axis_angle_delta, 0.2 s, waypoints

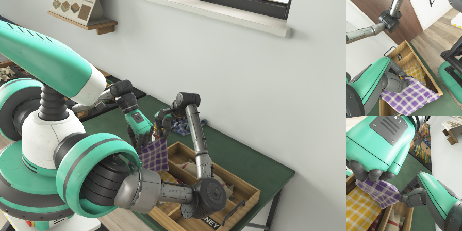R 449 -4 197, 1 0 -100, 5 100 0, 0, tips 16 37 125, 18 51 125, 6 45 63, -10 43 56, -22 42 51. L 325 -3 198, 0 0 -100, 1 100 0, 0, tips 16 -38 125, 18 -52 126, 6 -45 63, -10 -43 56, -22 -42 51. Base. Camera -250 -698 888, 63 58 -52, 70 -71 5

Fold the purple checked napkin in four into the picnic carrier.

right position: 0.1 0.0 0.0; thumb: 0.1 2.1 -0.8; index: 0.3 -1.8 -0.9; ring: 0.0 0.0 0.0; little: 0.1 -0.1 0.1
left position: 0.1 0.0 0.0; thumb: 0.1 -1.8 -0.7; index: 0.2 1.9 -0.8; middle: 0.0 0.0 0.0; ring: 0.0 0.0 0.0; little: 0.0 0.0 0.0
base: 0.0 0.0 0.0
